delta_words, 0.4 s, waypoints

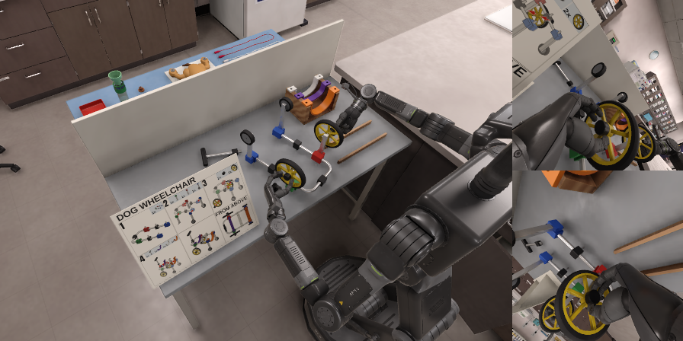R 363 1018 969, -65 0 -76, -14 98 12, 20, tips 15 28 125, 23 64 126, 6 62 125, -10 43 56, -22 42 51. L 145 1017 711, 64 0 77, 77 -9 -64, 37, tips 15 -21 124, 24 -73 126, 6 -72 126, -10 -40 66, -21 -39 59. Base. Camera 1179, 3 81 59, 100 -3 0

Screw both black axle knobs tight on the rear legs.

R down 1 tipnear 12 tipright 15 close 16t503518494i498490497m500495498r500499501l500500500 L right 0 tipaway 0 open 1t500501500i500500500m500500500r500500499l501500499 B500500500
